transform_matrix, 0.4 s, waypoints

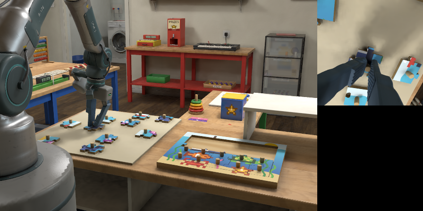R 572 206 29, -2 15 -99, -12 98 15, 9. Base. Camera -434 -660 461, 83 49 -27, 50 -86 0
matrix: -0.993 -0.119 -0.017 0.572 -0.120 0.982 0.146 0.206 -0.001 0.147 -0.989 0.029; gripper: 0.009
base: 0.000 0.000 0.000

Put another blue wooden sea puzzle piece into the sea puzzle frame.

matrix: -0.993 -0.120 -0.016 0.572 -0.121 0.982 0.145 0.191 -0.002 0.146 -0.989 0.056; gripper: 0.000
